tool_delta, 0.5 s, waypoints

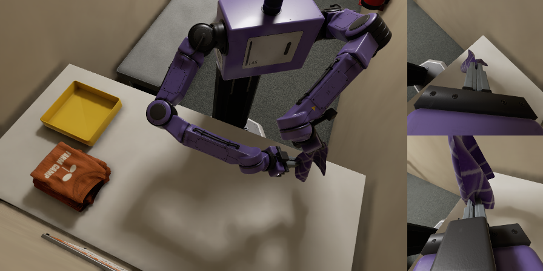R 344 903 399, 85 49 19, 21 0 -98, 6. L 386 779 410, 64 76 14, 22 0 -98, 3. Base. Camera 1093, 2 87 49, 100 -2 0

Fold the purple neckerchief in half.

R502498504500502501497 L502499499499502501499 B500500500
